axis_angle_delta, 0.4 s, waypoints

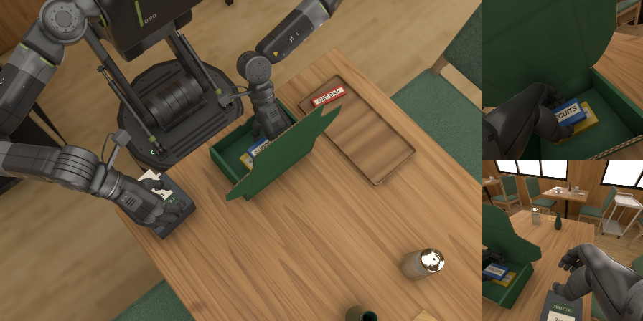R 505 -268 963, 0 53 -85, 100 1 0, 33, tips 15 23 124, 21 70 125, 4 71 125, -12 71 122, -27 73 109. L 499 3 812, 7 -22 -97, -100 -1 -7, 45, tips 15 -16 125, 21 -76 125, 4 -76 125, -12 -77 121, -28 -76 109. Base. Camera 808 -312 1891, -28 21 -94, 63 78 -1

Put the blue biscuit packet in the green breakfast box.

right position: 0.0 0.0 0.0; gripper: 3.3; index: 0.0 0.0 0.0; middle: 0.0 0.0 0.0; ring: 0.0 0.0 0.0; little: 0.0 0.0 0.0
left position: 0.0 -0.6 -2.5; rotation: 0.02 0.06 -1.00 0.6; gripper: 3.0; thumb: 0.0 -1.6 -0.3; index: 0.0 0.9 -0.1; middle: -0.1 0.5 -0.1; ring: 0.0 0.2 0.0; little: 0.0 0.0 0.0
base: 0.0 0.0 0.0
